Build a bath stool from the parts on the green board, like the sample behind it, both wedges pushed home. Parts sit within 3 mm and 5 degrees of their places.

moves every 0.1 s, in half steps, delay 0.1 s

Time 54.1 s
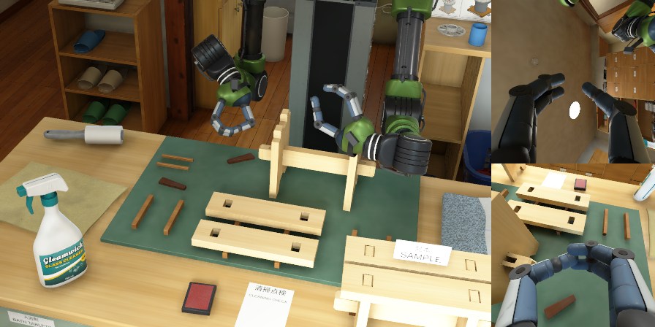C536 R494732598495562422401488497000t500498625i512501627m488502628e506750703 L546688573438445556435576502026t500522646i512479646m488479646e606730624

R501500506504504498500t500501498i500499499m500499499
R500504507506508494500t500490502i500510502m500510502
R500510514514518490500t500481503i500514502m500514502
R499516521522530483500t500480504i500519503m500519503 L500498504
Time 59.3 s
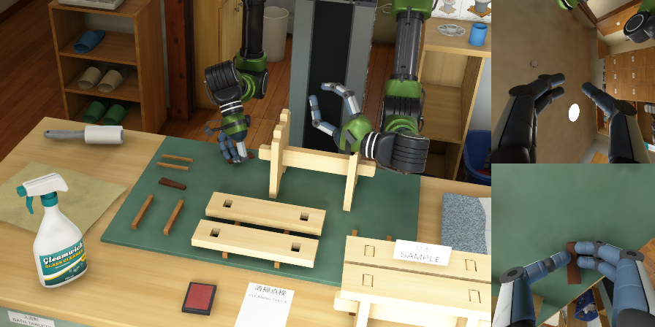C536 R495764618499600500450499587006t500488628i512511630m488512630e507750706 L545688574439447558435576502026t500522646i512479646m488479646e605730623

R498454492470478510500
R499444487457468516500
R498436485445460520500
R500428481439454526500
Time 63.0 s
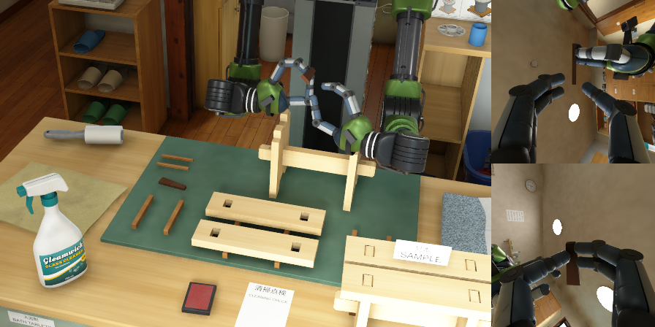C536 R540682592576435494441427536006t500487629i512510630m488511629e502745678 L545688575439447558435576502026t500522646i512479646m488479646e605730623

L497496505500502500500
L492494509501504498500
L485488517505506496500
L478482524507508493500
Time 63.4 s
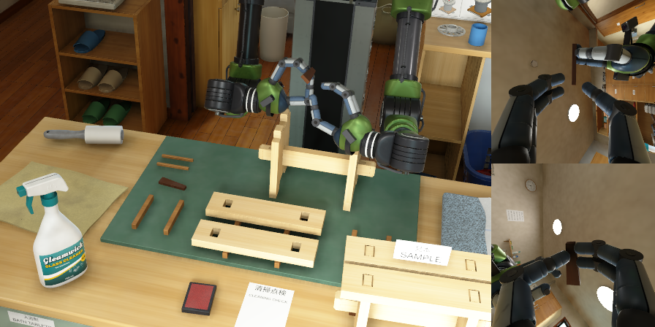C536 R540682592576435493441427536006t500487629i512510630m488511629e502745678 L545687575439447559435576503026t500522646i512479646m488479646e604730623

L473478528507508493500
Rt500516489i500488493m500488494 L475478529
L478480524
L483484520
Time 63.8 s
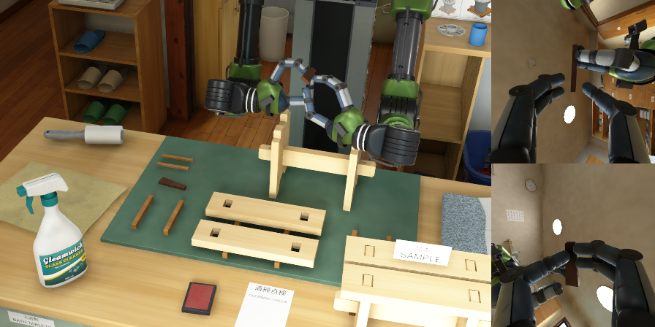C536 R540682592576435493441427536006t500487629i512509628m488510629e502745678 L540684579440447559438578508026t500522646i512479646m488479646e602730624

L490488512
hold
hold
Rt500517488i500489494m500489495
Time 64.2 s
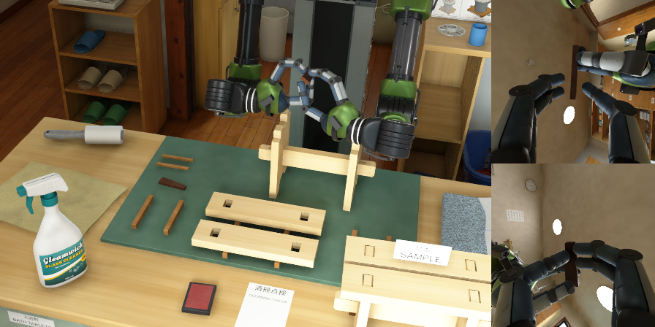C536 R540682592576435493441427536006t500486630i512509628m488510629e502745678 L539682581440447559438578508026t500522646i512479646m488479646e602730625

Lt500494500i500504500m500505500
hold
Lt500494500i500505500m500505500
Lt500494500i500505500m500505500
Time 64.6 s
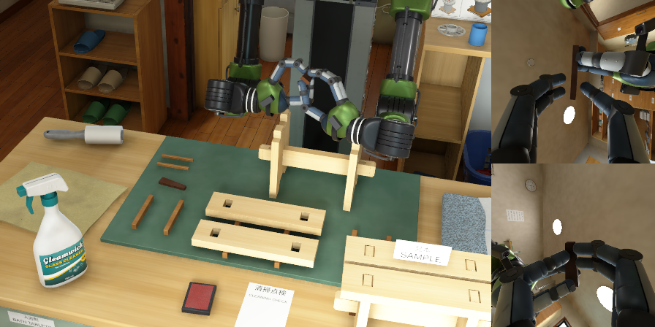C536 R540682592576435493441427536006t500487630i512509629m488510629e502745678 L539682581440447559438578508017t500517646i512482646m488483647e602730625

Lt500494500i500505500m500505500
Lt500494500i500505500m500505500
Lt500497500i500505500m500505500
Lt500500499i500505500m500505500
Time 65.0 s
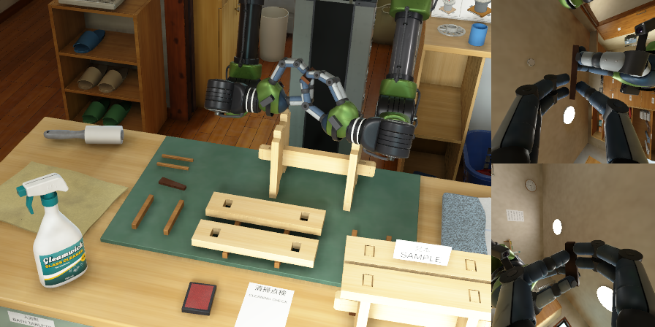C536 R540682592576435493441427536006t500487630i512509629m488510629e502745678 L539682581440447559438578508006t500512646i512488647m488488647e602730625

Li500500499m500505500
L500498504t500488495i500507497m500507497
Lt500477489i500514493m500513493
Lt500470483i500520490m500519489
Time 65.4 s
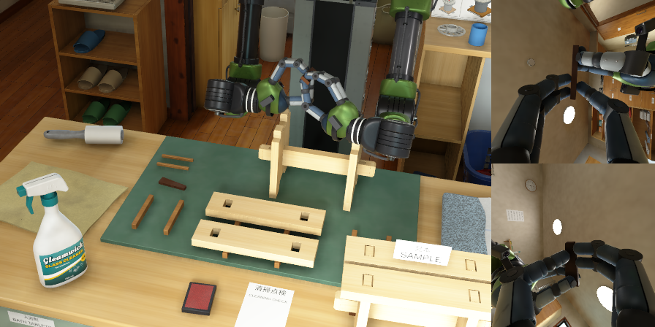C536 R540682592576435493441427536006t500487630i512509629m488510629e502745678 L539682581440447559438578508003t500511645i512490646m488491647e602730625

Lt500473484i500520490m500520489
Rt500518487i500490494m500490495 Li500521490
Lm500521489
Lt500475485
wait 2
Rt500510494i500495498m500495498
Rt500501500i500499500m500499500
Rt500498500i500501500m500501500
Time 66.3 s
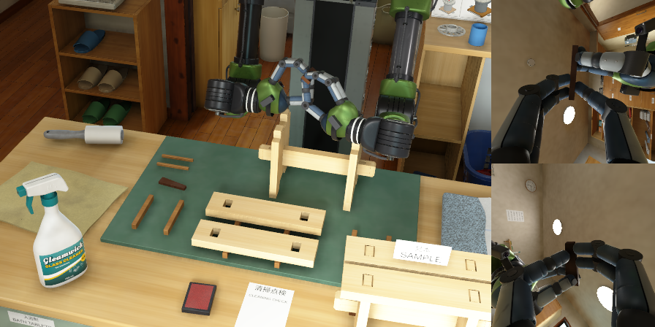C536 R540682592576435494441427536006t500486630i512509629m488510629e502745678 L538682581440447559438578508002t500509644i512490646m488491646e602730625

Rt500497500i500503500m500503500
Rt500495500i500505500m500505500
Rt500492500i500510501m500509501
Rt500494500i500509501m500508501
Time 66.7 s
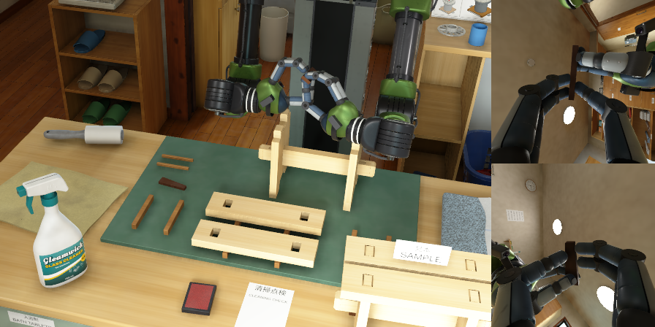C536 R540682592576435493441427536016t500481630i512514629m488515630e502745678 L538682581440447559438578508001t500509644i512490646m488491646e602730625

Ri500507501
hold
hold
R498502503m500501500
R493504503
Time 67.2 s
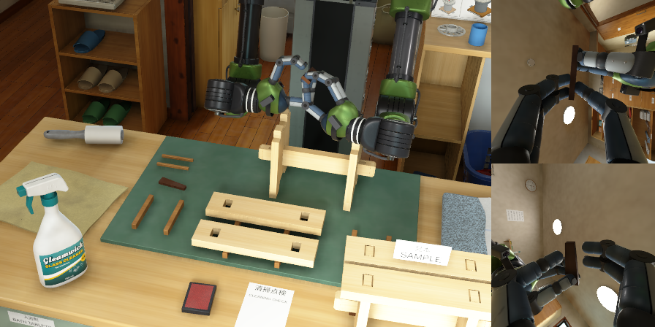C536 R540682592576435493441427536025t500478630i512520630m488520630e502745678 L538682581440447559438578508001t500509644i512490646m488491646e602730625

R486510503 L503500502
R478516505 L506500501497500501500
R473522505 L520506498490496501500
R471520505 L539512494478492501500
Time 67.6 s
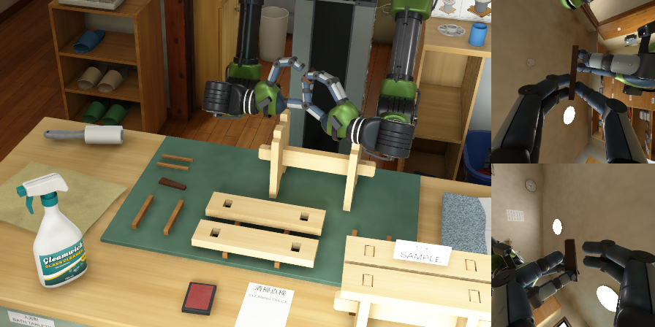C536 R538684593576435493441427536026t500478630i512520630m488521630e501745679 L539683581440447560438578508001t500509644i512490646m488491646e602730625

R476514504 L567522488465484499500
R483504504 L594530481451480500500
R493496503 L614538480441476496500t500475486m500522488
R498490503 L625542482435476495500
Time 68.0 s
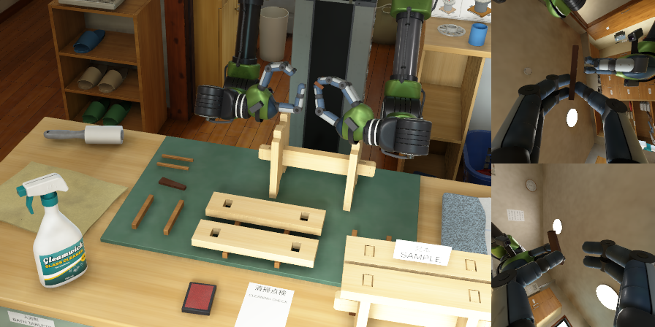C536 R534687593576435493441427536026t500478630i512520630m488521630e501746679 L550687579434460564439578485001t500509644i512490646m488491646e609731624

R501486503 L623546488434476492500
R501486503 L617550491437478491500
R501484503 L602556496440478491500
R499484502 L587566500442476492500
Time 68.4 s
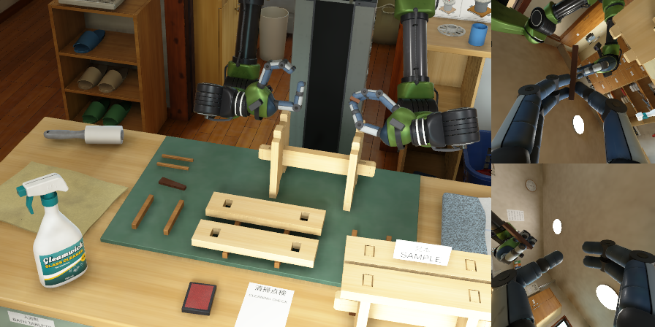C536 R534685593576435493441427536026t500478630i512520630m488521630e500745678 L571696576424488563447568449001t500509644i512490646m488491646e619732626

R499484502 L564576507443474493500
R499484502 L541586514446472496500
R500484504 L514588518451474500500
R500486504 L496586521458476502500
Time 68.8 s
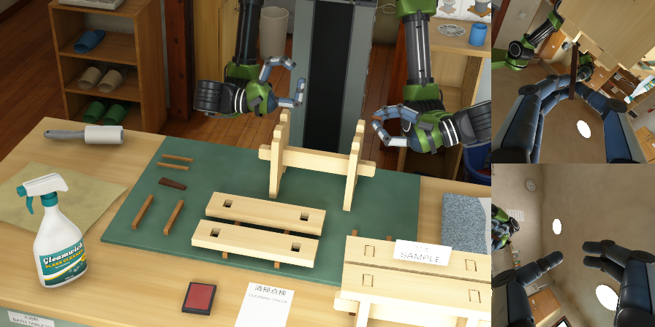C536 R534682593576435493441427536026t500478630i512520630m488521630e500745677 L581710577414510551460548422001t500509644i512490646m488491646e623739638

R500490504 L484570521468480501500
R499492502 L482552517477484502500
L485532512487490501500
Lt500476487
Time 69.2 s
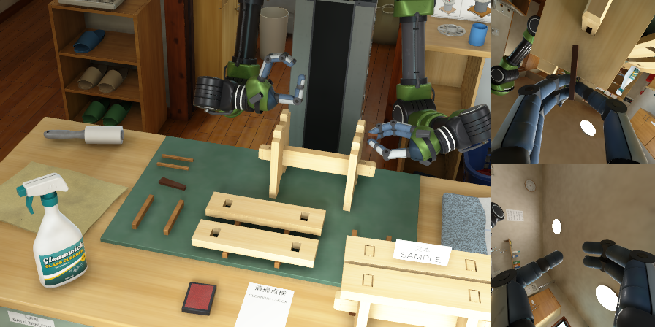C536 R534680593576435493441427536026t500478630i512520630m488521630e500745677 L579722579409518538469532411001t500509644i512490646m488491646e621745650

L496506502497498501500
hold
hold
hold
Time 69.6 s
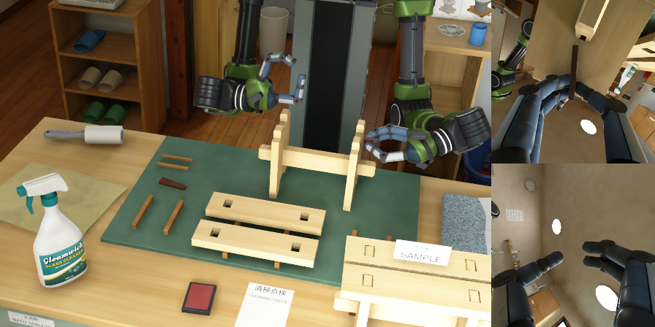C536 R534680593576435493441427536026t500478630i512520630m488521630e500745677 L578723579409518536470531410002t500509645i512490646m488491646e621745652

hold
hold
R500498504 L498498503
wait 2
R498500503
hold
L499498502
hold
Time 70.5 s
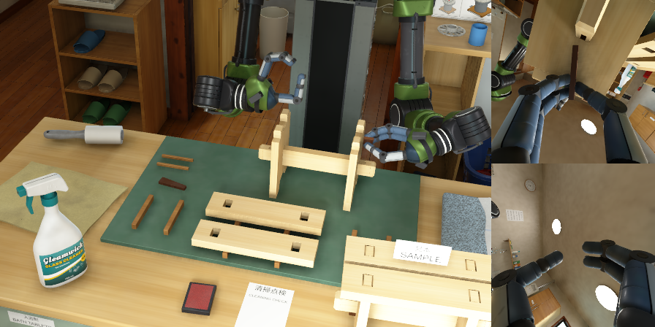C536 R533680593576435493441427536026t500478630i512520630m488521630e500745677 L578723580409518536470531410002t500509645i512490646m488491646e621745652

L499500502
L496506502498502499500i500521489m500523487
L495512504
L493516503496502500500
L494516501
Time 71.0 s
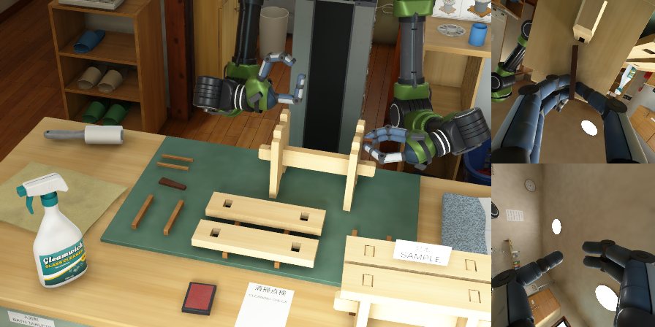C536 R533680593576435493441427536026t500478630i512520630m488521630e500745677 L578725580409519537469530410001t500509645i512490646m488491646e620746652

L497512498
L498508496
L498504496497500501500
L499500502489500503500
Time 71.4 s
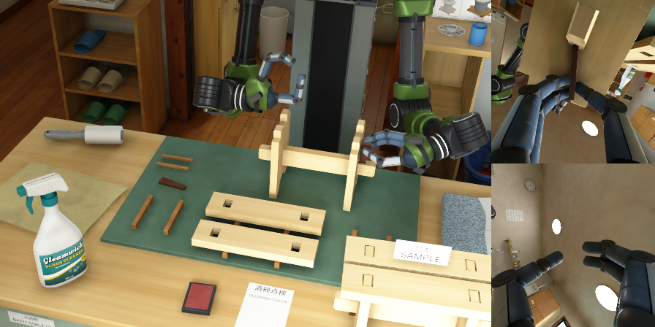C536 R533680593576435493441427536026t500478630i512520630m488521630e500745677 L577727579409519537469529409001t500509645i512490646m488491646e620746652

L502498508478500505500
L504496517469500509500
L505496522463500510500
L505500522465500511500
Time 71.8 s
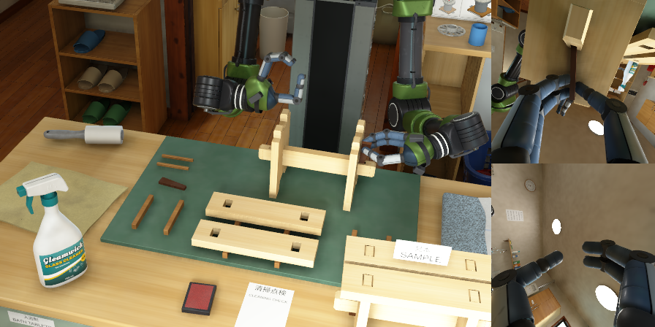C536 R533680593576435493441427536026t500478630i512520630m488521630e500745677 L577727581408521534468513406001t500509645i512490646m488491646e620747656

L504502519471500508500
L503506514481500504500
L503506511489500503500
hold
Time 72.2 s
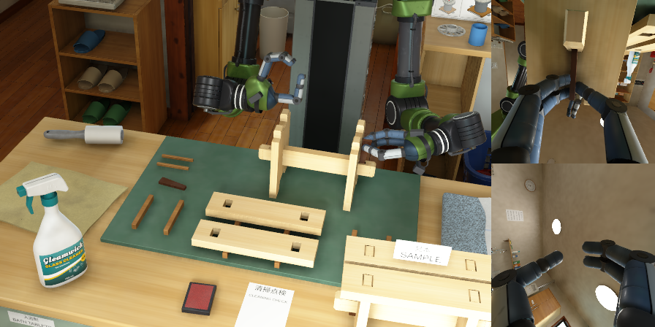C536 R533680593576435493441427536026t500478630i512520630m488521630e500745677 L578727583408523531468499405001t500509645i512490646m488491646e619748661

hold
L501500503499500502500
hold
hold
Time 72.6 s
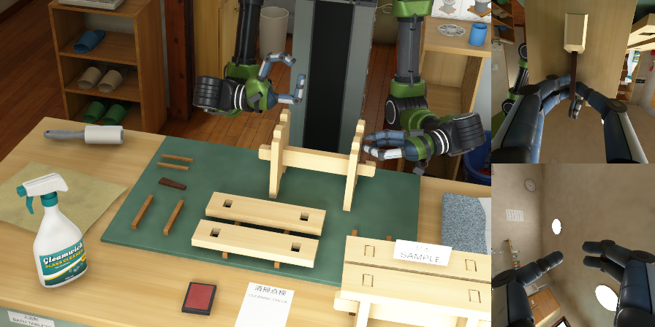C536 R533680593576435493441427536026t500478630i512520630m488521630e500745677 L578728583407522531468498405001t500509645i512490646m488491646e619748661

L499498502
hold
L498504503499500497500
L498510503498500496500
L497518505494500494500
L498524503493500493500
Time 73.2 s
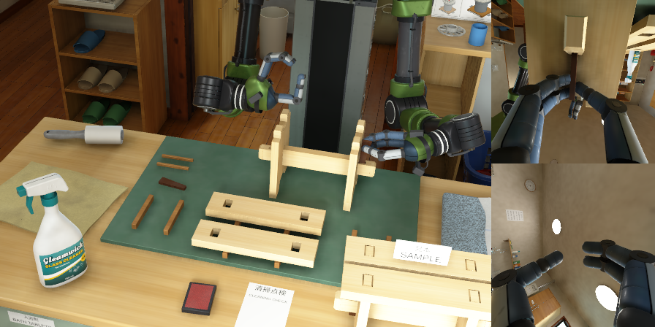C536 R533680593576435493441427536026t500478630i512520630m488521630e500745677 L578729583408524531468498405001t500509645i512490646m488491646e619748662

L498526503t500477488
L498524503
L498518503500500500500
L498512503501500503500
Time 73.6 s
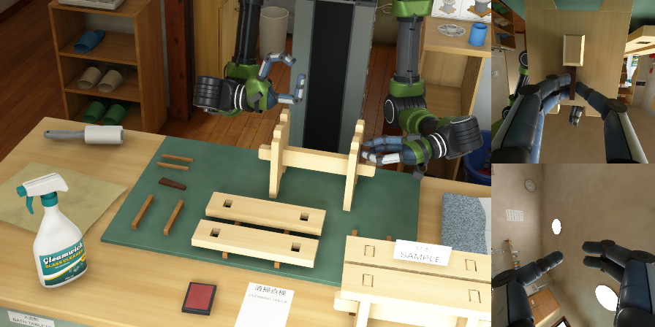C536 R533680593576435493441427536026t500478630i512520630m488521630e500745677 L578733584408527530468496405002t500509645i512490646m488491646e619749663

L499506502
hold
hold
hold
